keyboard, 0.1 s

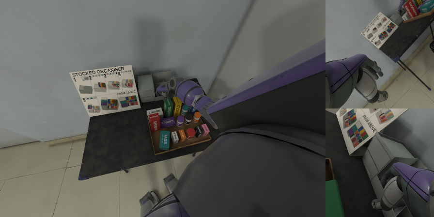R -9 624 533, 0 100 1, -79 0 61, 25, tips 15 20 125, 15 76 126, 6 44 74, -10 40 66. L -466 535 -200, -18 96 20, 2 21 -98, 40, tips 15 -19 124, 24 -74 125, 6 -75 125, -10 -40 66. Base. Head -35 55. Camera 1416, 0 82 57, 100 0 0

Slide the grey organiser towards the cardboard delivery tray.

R> d1 s6 x1 L> x1
